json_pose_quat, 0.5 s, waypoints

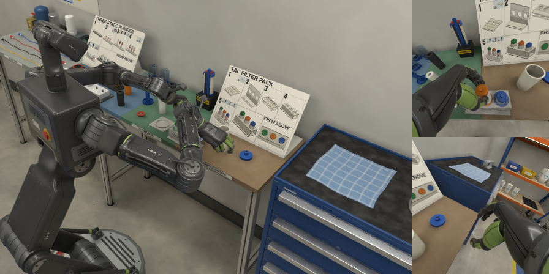R 470 -377 998, 36 -4 -93, 23 -96 13, 56, tips 15 11 125, 24 82 125, 7 82 125, -10 40 66, -22 39 59. L 527 -110 979, 12 -40 -91, -89 -44 7, 27, tips 15 -24 124, 24 -66 125, 6 -67 126, -10 -43 56, -22 -42 51. Base. Camera -447 -1160 1945, 58 55 -60, 71 -70 4
{"right": {"position": [0.470, -0.377, 0.998], "rotation": [0.043, 0.974, 0.127, 0.180], "gripper": 0.056, "thumb": [0.015, 0.011, 0.125], "index": [0.024, 0.082, 0.125], "middle": [0.007, 0.082, 0.125], "ring": [-0.010, 0.040, 0.066], "little": [-0.022, 0.039, 0.059]}, "left": {"position": [0.527, -0.110, 0.979], "rotation": [0.142, 0.833, -0.510, 0.161], "gripper": 0.027, "thumb": [0.015, -0.024, 0.124], "index": [0.024, -0.066, 0.125], "middle": [0.006, -0.067, 0.126], "ring": [-0.010, -0.043, 0.056], "little": [-0.022, -0.042, 0.051]}, "base": [0.000, 0.000, 0.000]}

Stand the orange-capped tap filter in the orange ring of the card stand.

{"right": {"position": [0.469, -0.378, 0.998], "thumb": [0.015, 0.011, 0.124], "index": [0.024, 0.083, 0.125], "middle": [0.006, 0.082, 0.125], "little": [-0.021, 0.039, 0.059]}, "left": {"position": [0.530, -0.107, 0.973], "rotation": [0.126, 0.838, -0.512, 0.141], "gripper": 0.012, "thumb": [0.015, -0.037, 0.121], "index": [0.023, -0.062, 0.124], "middle": [0.006, -0.057, 0.122], "ring": [-0.010, -0.042, 0.056], "little": [-0.021, -0.042, 0.051]}}
